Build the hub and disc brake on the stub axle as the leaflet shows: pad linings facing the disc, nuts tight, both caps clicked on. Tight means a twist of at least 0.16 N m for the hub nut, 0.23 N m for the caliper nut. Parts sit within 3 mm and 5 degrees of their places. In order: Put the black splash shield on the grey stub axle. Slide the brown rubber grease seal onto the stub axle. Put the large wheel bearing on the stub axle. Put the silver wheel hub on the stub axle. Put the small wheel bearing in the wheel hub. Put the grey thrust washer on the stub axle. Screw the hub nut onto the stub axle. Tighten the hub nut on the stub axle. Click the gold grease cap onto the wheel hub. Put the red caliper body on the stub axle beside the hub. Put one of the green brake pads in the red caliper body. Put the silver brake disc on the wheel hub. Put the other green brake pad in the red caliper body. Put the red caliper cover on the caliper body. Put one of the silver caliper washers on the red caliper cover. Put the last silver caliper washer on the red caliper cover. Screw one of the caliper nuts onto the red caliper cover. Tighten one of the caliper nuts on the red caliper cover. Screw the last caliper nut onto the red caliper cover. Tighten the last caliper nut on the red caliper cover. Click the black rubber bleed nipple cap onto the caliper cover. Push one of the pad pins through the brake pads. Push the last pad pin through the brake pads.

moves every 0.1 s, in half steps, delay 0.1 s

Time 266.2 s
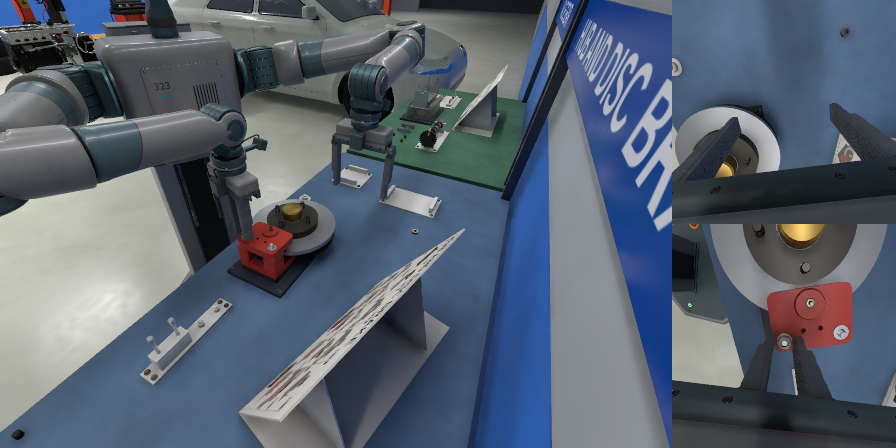C538 R449622394500600500583500444026e392547332 L520610427500600500588500452126e552534505

R497498501500350500500
R497498501500352500500
R497500501500350500500
R498500499500352500500e500502500
R498498499500350500500
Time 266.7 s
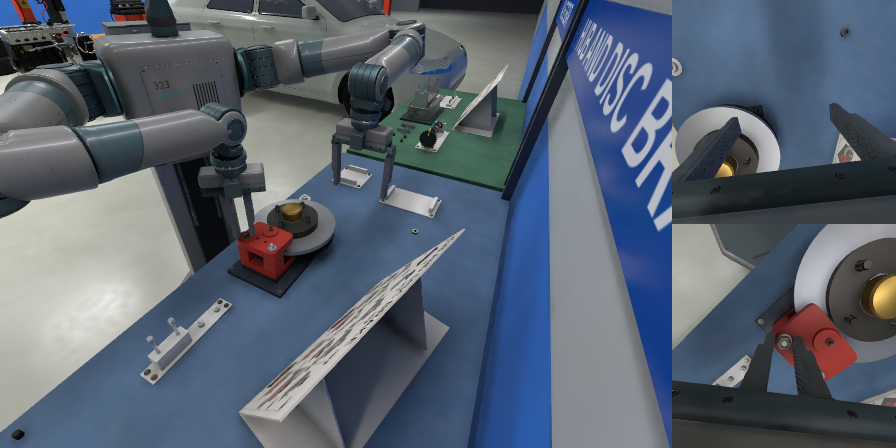C538 R449623394500600500592500540026e392548332 L520610427500600500588500452126e552534505

R498498499500352500500
R497498501502352501500
R496498501502352501500e498504499
R496498501500350500500
R498498499500364500500
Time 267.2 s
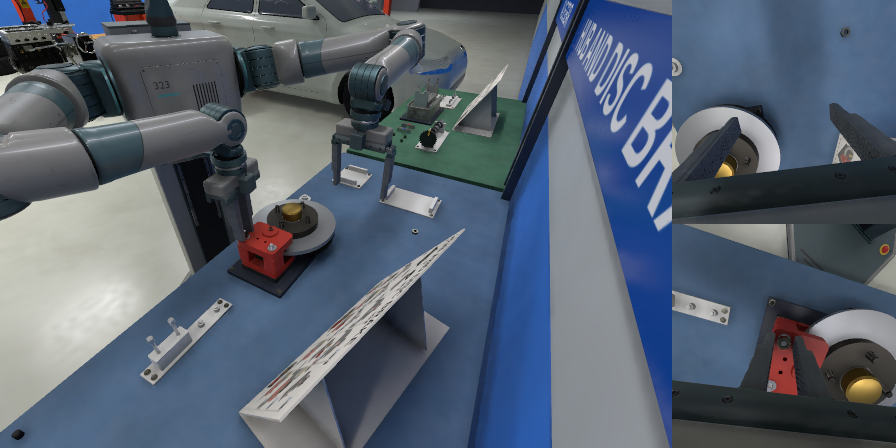C538 R449622394499600500515500599026e392548332 L520610427500600500588500452126e552534505

R497500501500404500500
R497498501500448500500
hold
hold
hold
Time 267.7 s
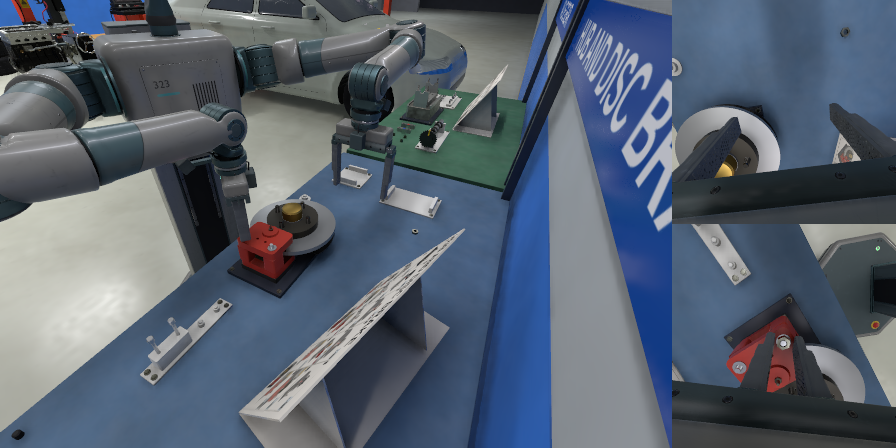C538 R449622394499600500464500593026e392548332 L520610427500600500588500452126e552534505

R498498499500500500474
hold
hold
hold
R497500501500512500500
R497500501500554500500e498494499
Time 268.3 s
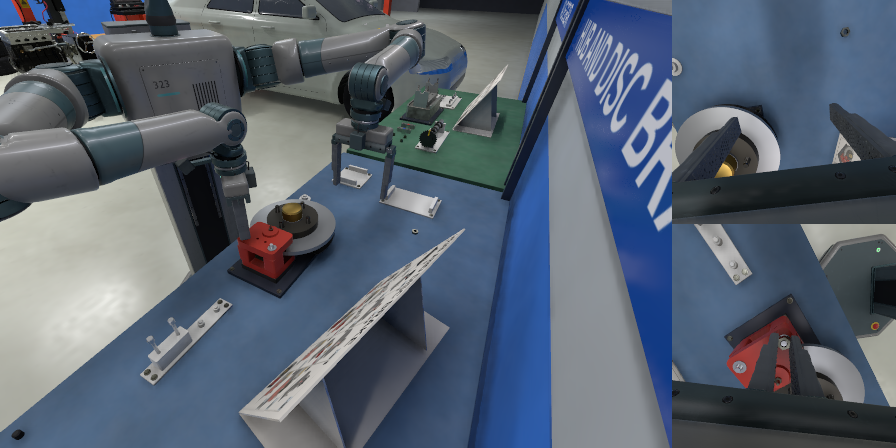C538 R449622394499600500464500593016e392548332 L519610427500600500588500452126e552534505

R497500501500596500500
R497500501500628500500
R497500501500642500500
R497500501498646499500
R497500501498648499500
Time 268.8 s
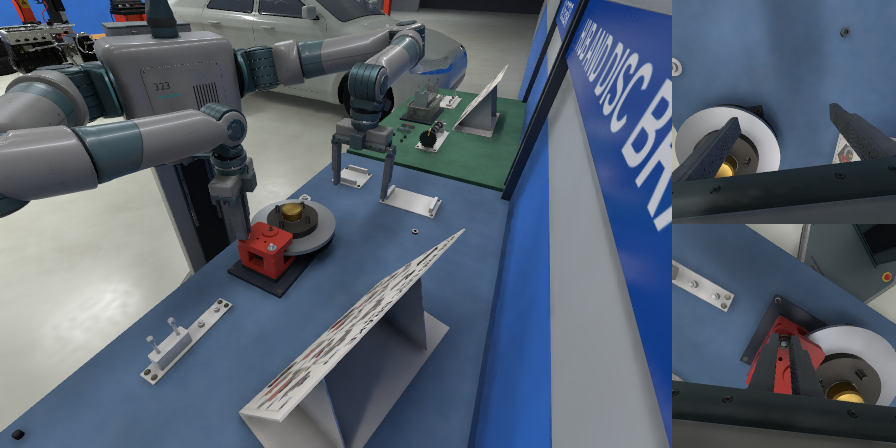C538 R449622394499600500531500595016e392547332 L520610427500600500588500452126e552534505

R497500501498650499500e499500497
R497500501500650500500
R497500501500650500500
R496500499500648500500e496498499
R496500499500648500500
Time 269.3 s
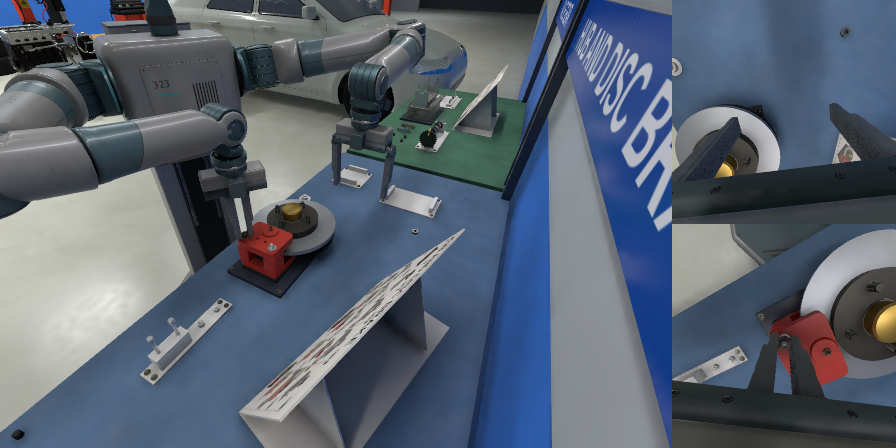C538 R449623394500600500597500524016e392547332 L520610427500600500588500452126e552534505

R496500499500648500500
R496500499500650500500
R496500501500650500500e498496499
R496500501500650500500
R496500501500650500500
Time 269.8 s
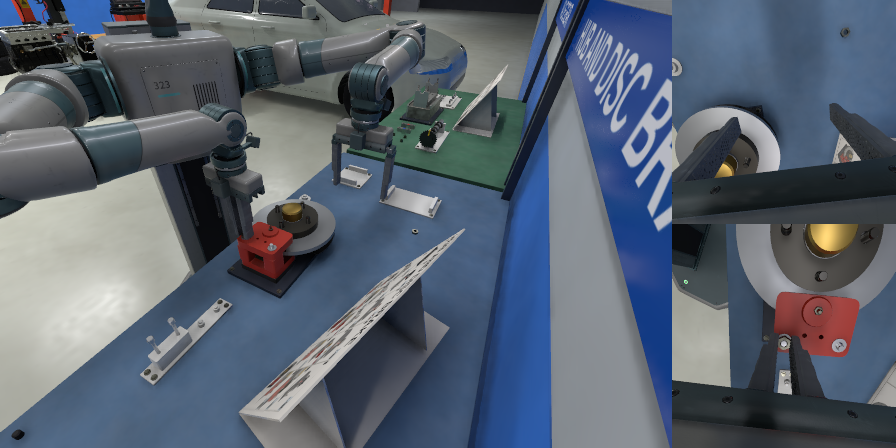C538 R449623394500600501573500431016e391547332 L520610427500600500588500452126e552534505

R496500501500648500500
R496500501499648502500
R496500501499648502500e502498501
R496500501499650502500
R496500501500650500500
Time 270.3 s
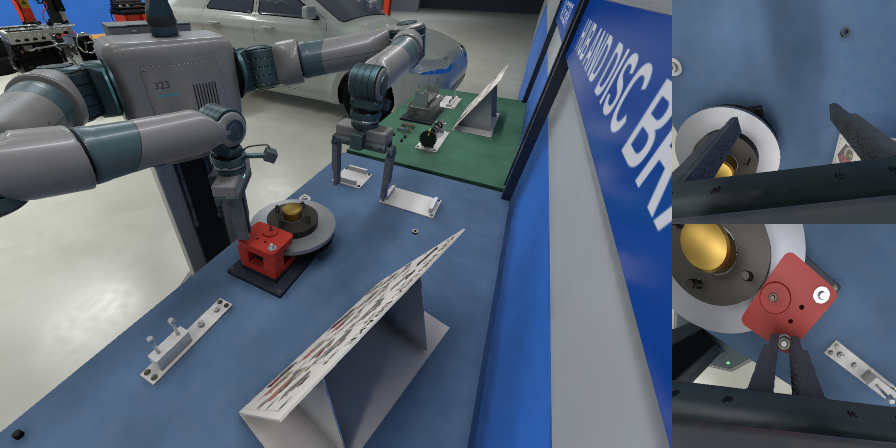C538 R449623394500600500481500402016e392546332 L520610427500600500588500452126e552534505

R496500501500650500500
R496500501500648500500
R496500501500648500500e500496500
R496500501500648500500
R495500503500636500500
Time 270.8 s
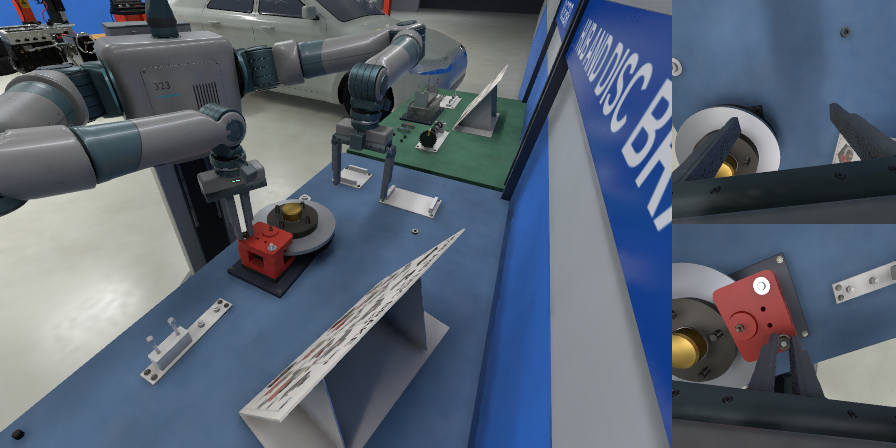C538 R449623394500600500407500464016e392546332 L520610427500600500588500452126e552534505

R495500503500596500500
hold
hold
R495500503500506500500
hold
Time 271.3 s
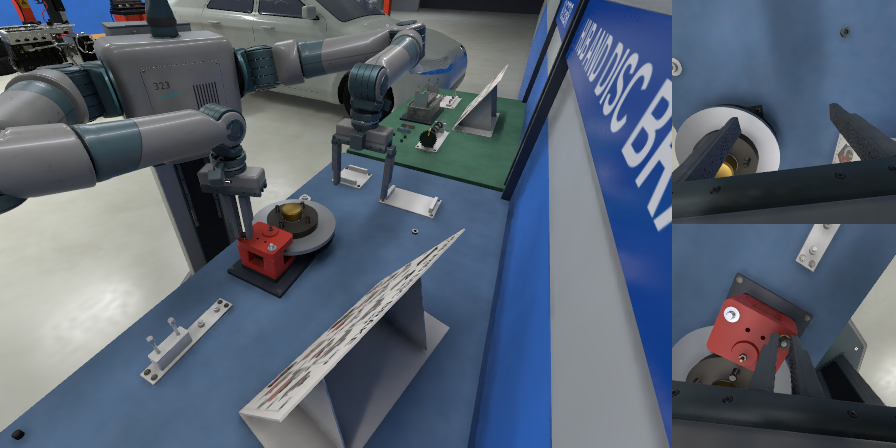C538 R449623394500600500401500515016e392546332 L520610427500600500588500452126e552534505

hold
hold
R497498501500500500500
hold
hold
hold
R497498501500500500500
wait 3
R497498501500500500515
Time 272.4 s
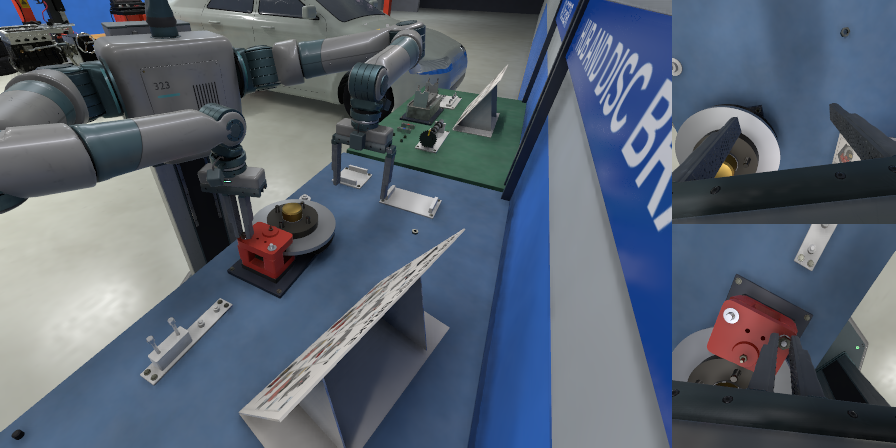C538 R449623394500600499401500516016e392546332 L520610427500600500588500452126e552534505

R497498501500500500510
R498498499500498500500
R498500499500468500500
R496500501500428500500
R496500501500392500500
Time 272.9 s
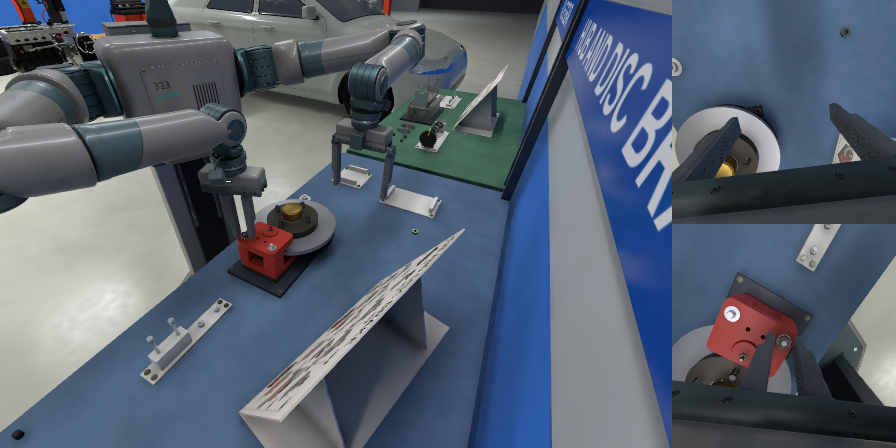C538 R449623394500600500400500503026e392546332 L520610427500600500588500452126e552534505

R496498501500370500500
R497498501500360500500e498504499
R497498501500354500500
R497500501500352500500
R497498501500350500500e500502500
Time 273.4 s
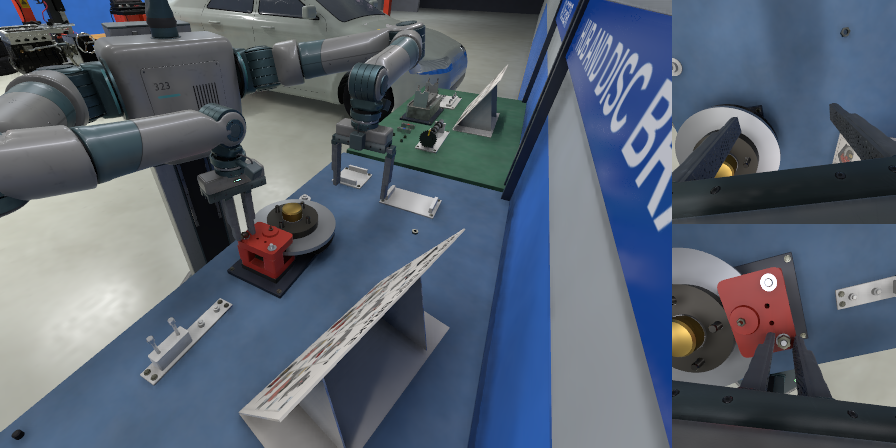C538 R449623394500600500437500422026e392547332 L520610427500600500588500452126e552534505

R497498501500350500500
R497498501500350500500
R497500501500352500500e500504500
R498500499502352501500
R498498499502352501500
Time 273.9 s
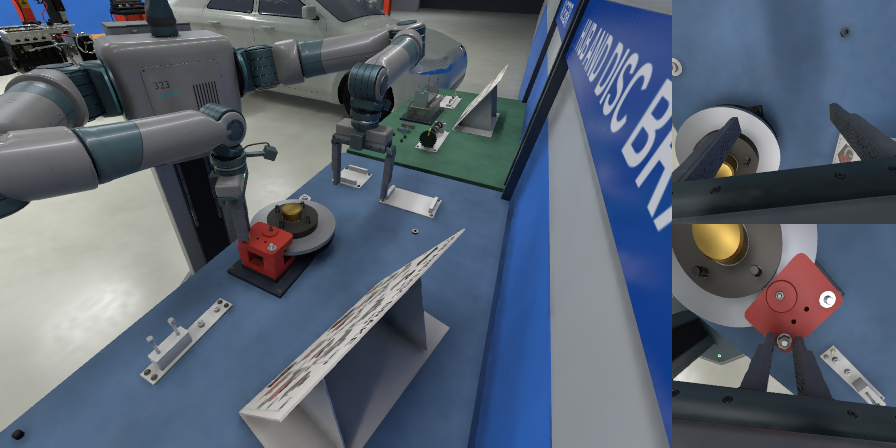C538 R449623394500600500532500405026e392547332 L520610427500600500588500452126e552534505

R496498499500350500500e496500499
R496498501500350500500
R496498501500350500500
R497498501500352500500
R497498501500352500500e500500500
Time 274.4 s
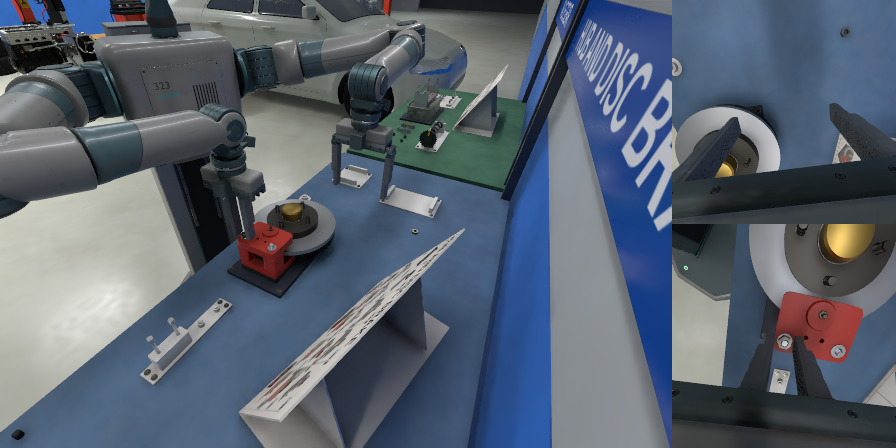C538 R449623394500600500597500477026e392548332 L520610427500600500588500452126e552534505

R497500501500352500500
R497500501500350500500
R497498501500350500500
R498498499500350500500e500500500
R498498499500352500500
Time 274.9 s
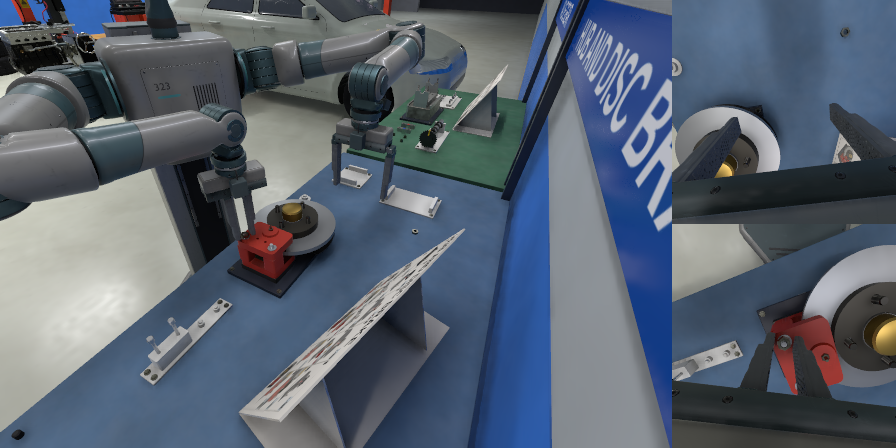C538 R449623394500600500571500570026e392548332 L520610427500600500588500452126e552534505

R498498499500352500500
R497500501500352500500
R497498501500350500500e500502500
R497498501500374500500
R496498499500418500500
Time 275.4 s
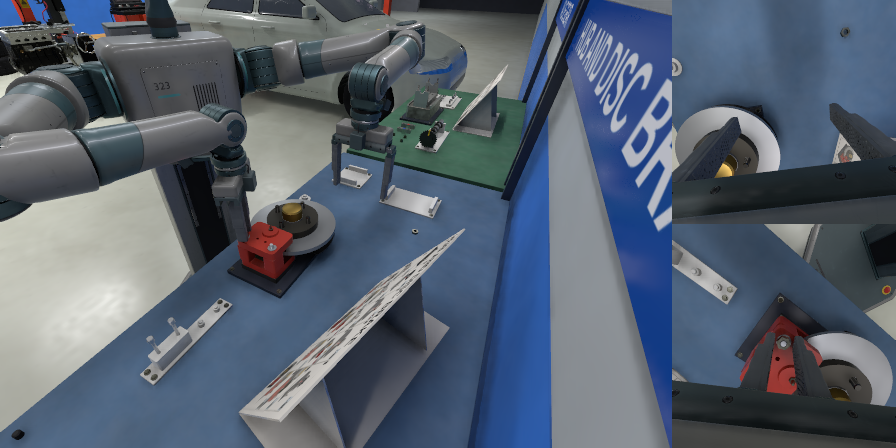C538 R449623394500600500481500598026e392548332 L520610427500600500588500452126e552534505

R496498499500460500500
hold
hold
R497500501
R497500501500500500474
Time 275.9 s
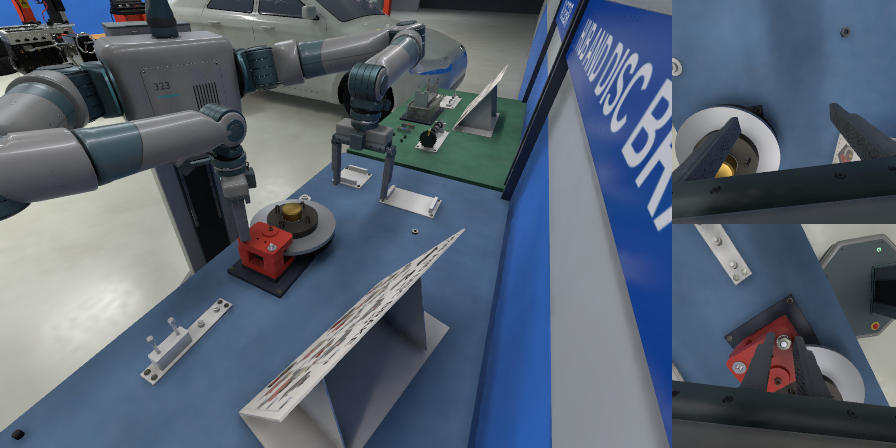C538 R449623394500600500464500593026e392548332 L520610427500600500588500452126e552534505

hold
R497498501
hold
R497498501500524500500
R497498501500566500500
R497498501500608500500
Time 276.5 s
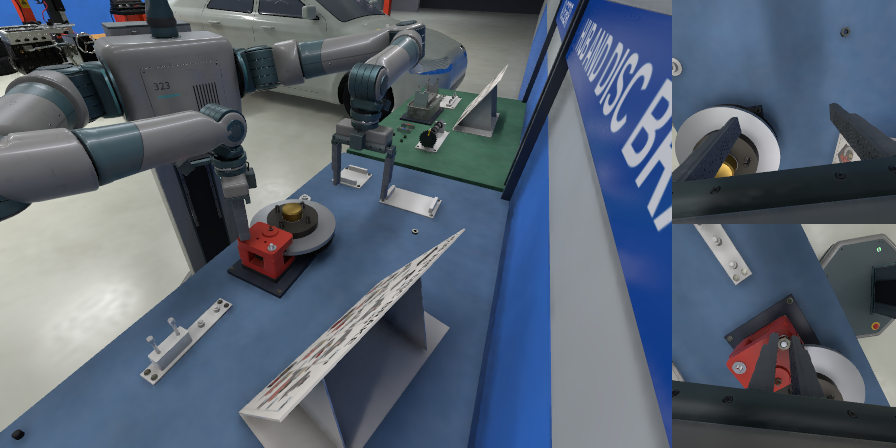C538 R449623394500600500469500595016e392548332 L520610427500600500588500452126e552534505

R497498501500632500500e500500500
R497498501500642500500
R497498501500646500500
R497498501500648500500e498496499
R497498501500648500500
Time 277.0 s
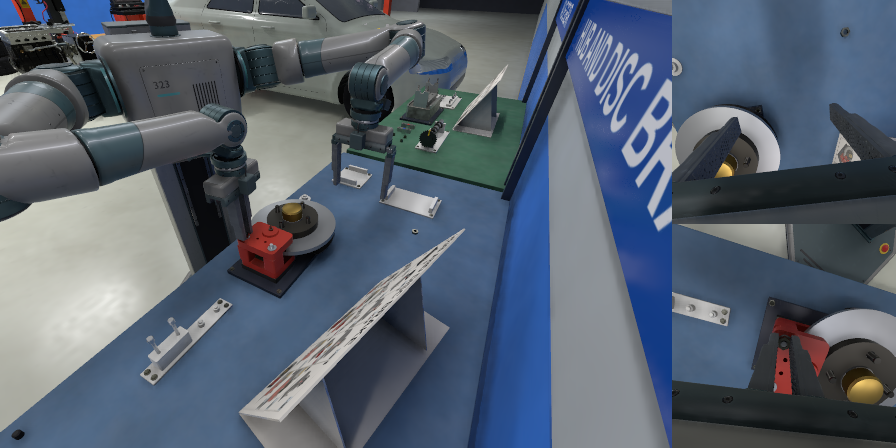C538 R449623394499600500554500584016e392548332 L520610427500600500588500452126e552534505

R498498499500648500500
R498498499500648500500
R496498499498648499500
R496498499498648499500e498496499
R496498499498646499500
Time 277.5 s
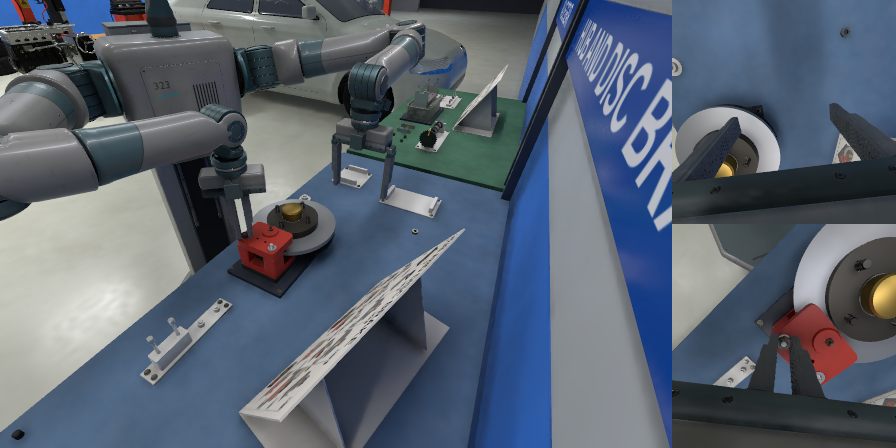C538 R449623394500600501600500500016e392548332 L520610427500600500588500452126e552534505

R496498499500646500500
R496498499500648500500
R496498501500648500500
R496498501500648500500e500498500
R496498501500648500500
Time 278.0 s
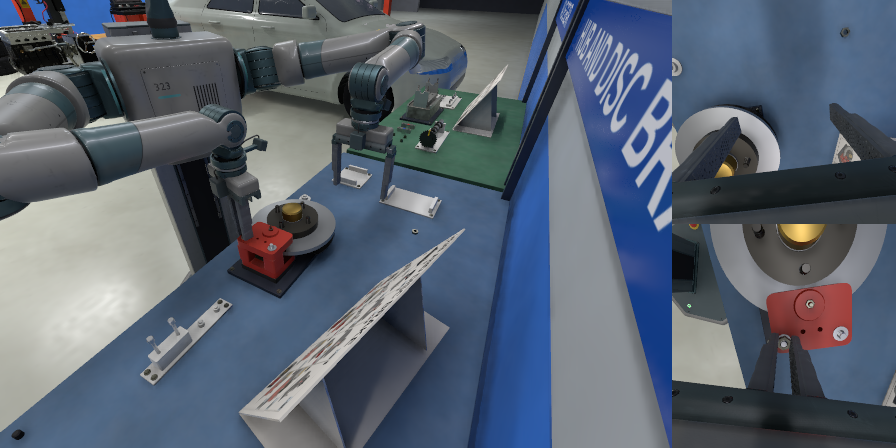C538 R449623394500600501555500416016e391548332 L520610427500600500588500452126e552534505

R496498501499648502500
R496498501499648502500e502496501
R496498501499646502500
R496498501500646500500
R496498501500648500500
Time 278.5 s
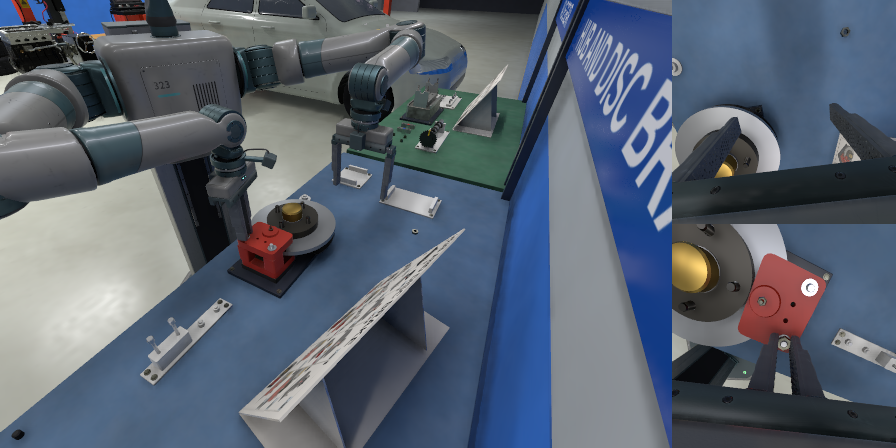C538 R449623394500600500459500409016e392547332 L520610427500600500588500452126e552534505

R495498503500648500500e500498500
R495498503500640500500
R495498503500628500500
R495498503500608500500
R495498503500590500500
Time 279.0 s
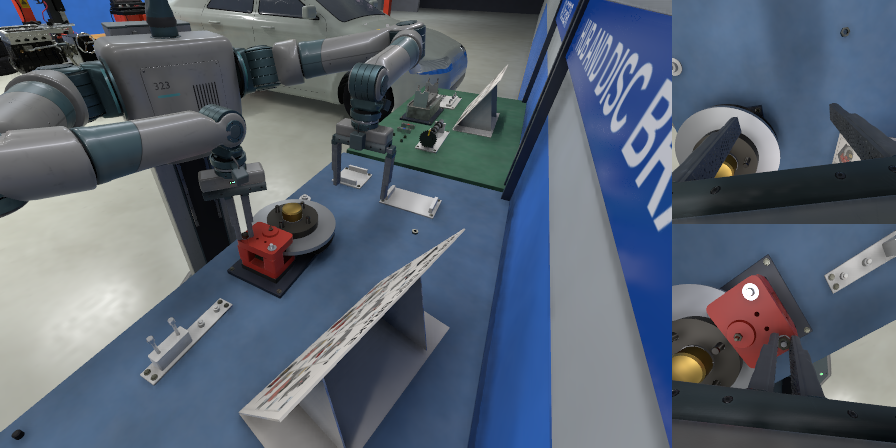C538 R449623394501600500402500479016e392547332 L520610427500600500588500452126e552534505

R495498503500566500500
hold
R497498501502520501500
hold
hold
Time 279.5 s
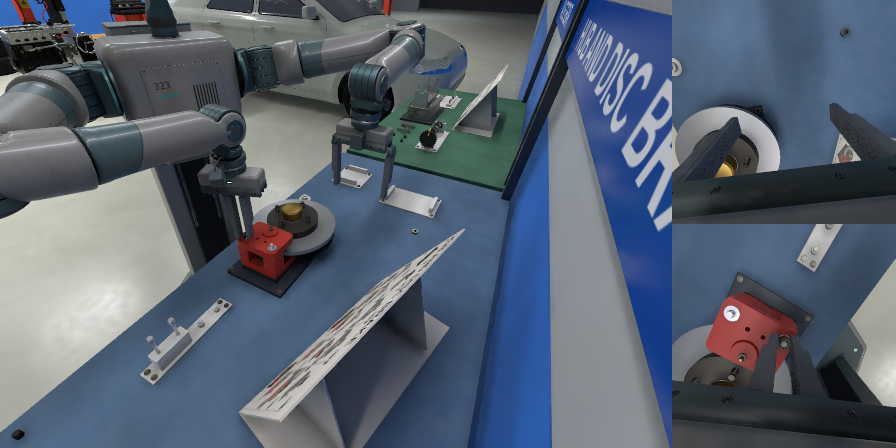C538 R449623394500600500401500513017e392547332 L520610427500600500588500452126e552534505

R496498501500504500500
hold
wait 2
R496498501500502500515
R496498501500502500511
hold
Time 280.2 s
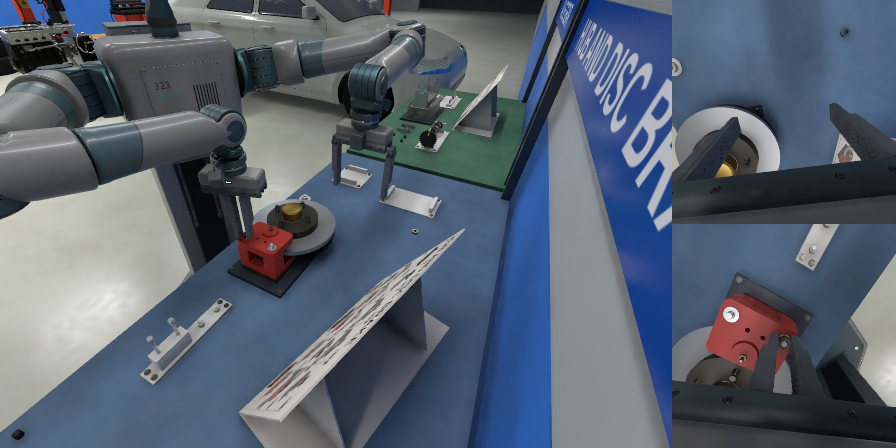C538 R449623394500600500401500515030e392547332 L520610427500600500588500452126e552534505

hold
R498488499 L508504502500496500500
R496470499 L525514506500494500500
R481452488e476466495 L550526509500486500500
R459442470e444458485 L574540513500480500500
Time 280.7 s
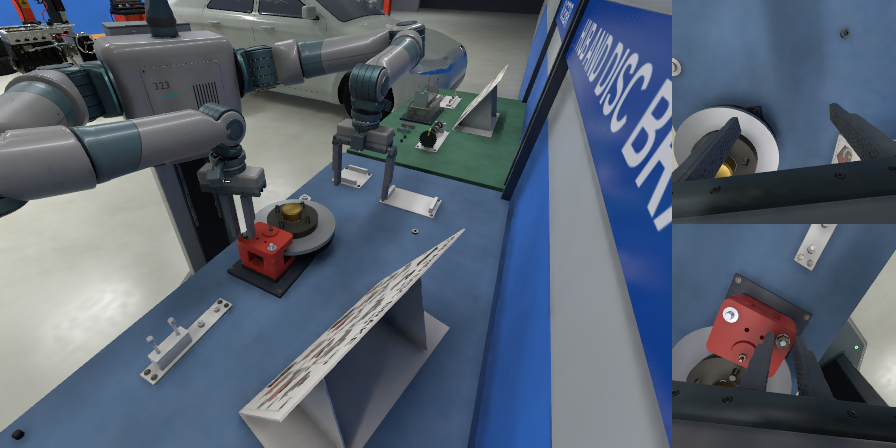C538 R448621394500600500401500515028e391545332 L522611427500600500589500454126e552535507

R431446451e406462473 L595552517500470500460
R410456434 L609560520500464500460
R394468423 L617566520501458498460
R387478419 L619568521501456498460
R385486418 L619570521499456497460
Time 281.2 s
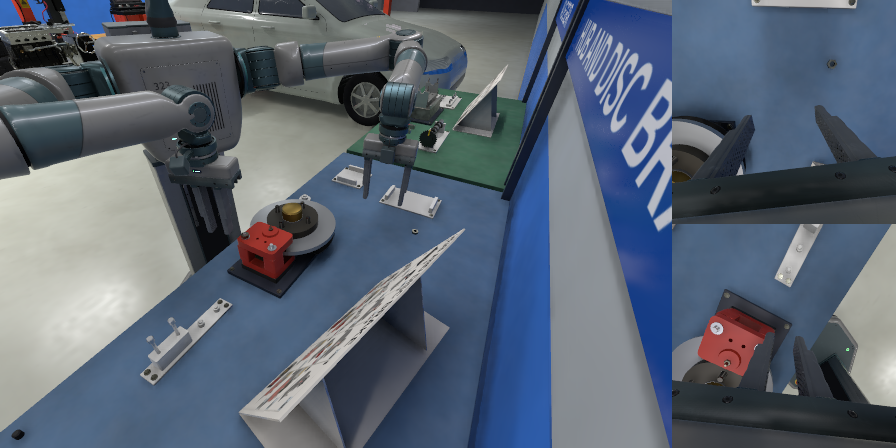C538 R434612383501600500401501515028e367540326 L541622430499600500596501474059e553543514

R386492416 L613570521499460497488e501528509
R389494419 L602566517499466497500e502526501
R392496422 L585560516499474497500
R402496432 L563552511499480497500
R415498442e385510519 L539544508
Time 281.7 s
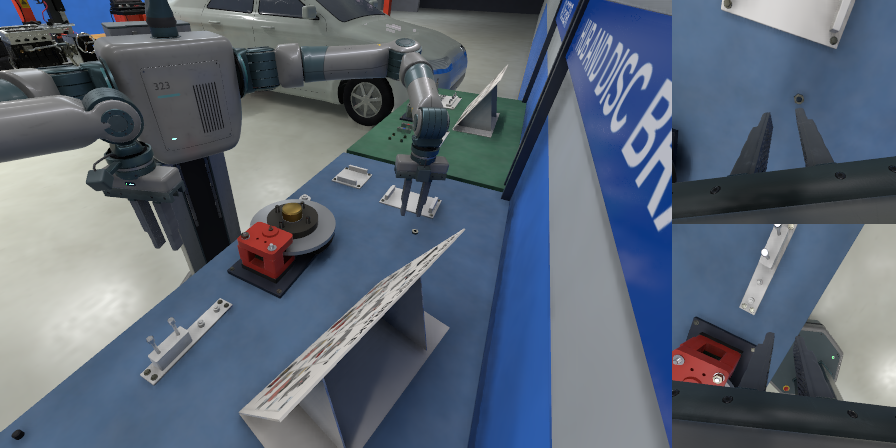C538 R413611367501600500401501515028e335543326 L562636433499600500600501498033e553548516

R433498454e412506519 L520532504
R449498463e434500517 L506518502501498498500
R465498477e457502512
R481498488
R491498495 L499498502
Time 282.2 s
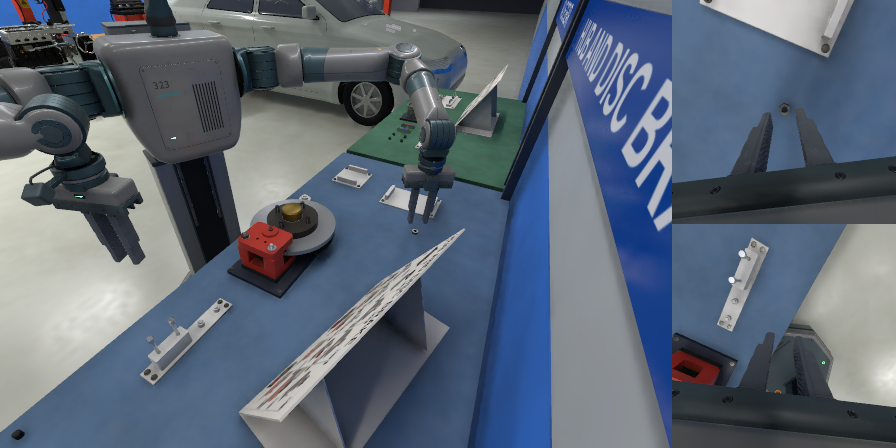C538 R401610359500600500401500515028e321543329 L565641434500600500600500502033e553550515

hold
hold
hold
L500514500
L500530500500502500500
L500544500500504500500
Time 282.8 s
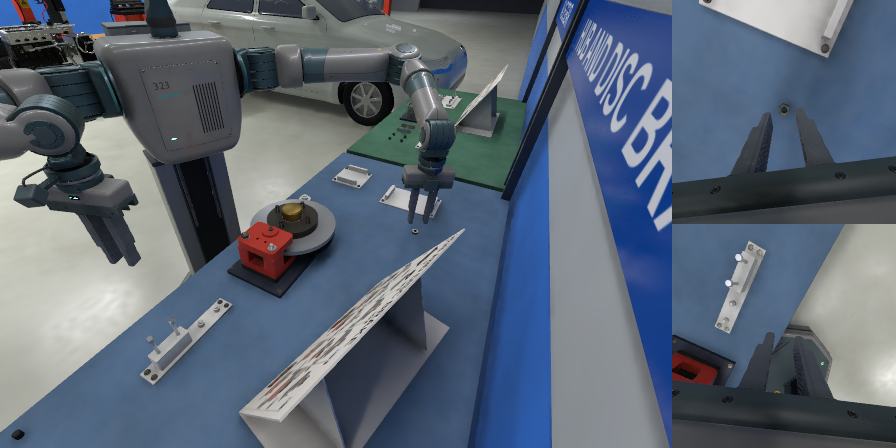C538 R401610359500600500401500515028e321543329 L566642434500600500600500502033e553551514

L499548502
L497540501
L497530501
L498516499
L498508499
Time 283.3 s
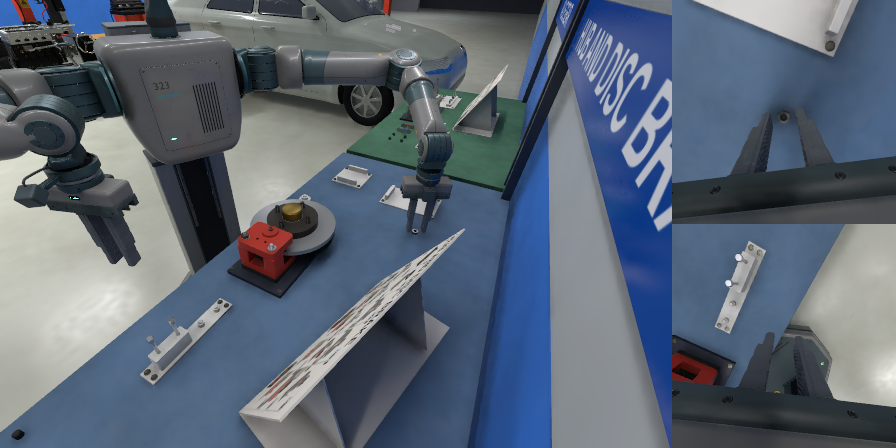C538 R401610359500600500401500515028e321543329 L566650434500600500600500500033e553554513

hold
hold
hold
L499498502500500500467
hold
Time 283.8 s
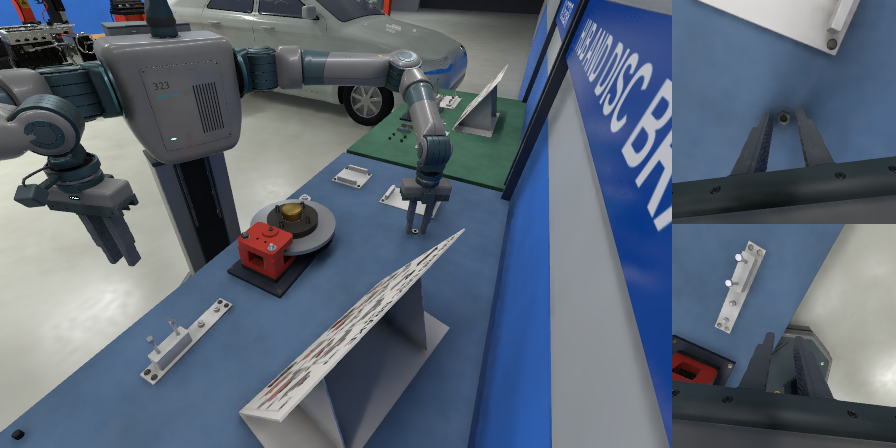C538 R401610359500600500401500515028e321543329 L566651434500600500600500500033e553554513

hold
hold
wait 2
L487480496500498500500
L472464489500496500500
Re504502499 L445448474500488500500e501474484
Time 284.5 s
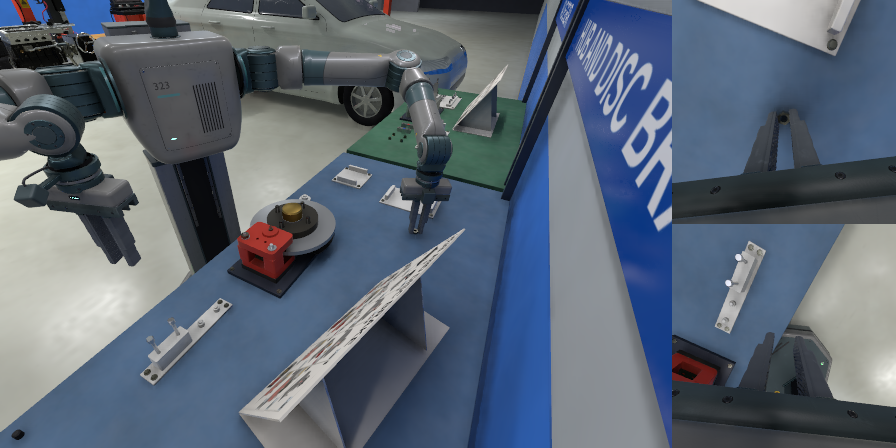C538 R401610359500600500401500515028e321543329 L565649433500600500600500501016e553554513

L418446460500482500500e501472469
L395446446500476500500e502474454
L381448440500472500500e501476437
L374450435500468500500e499476429
L369452436500464500500e497474417
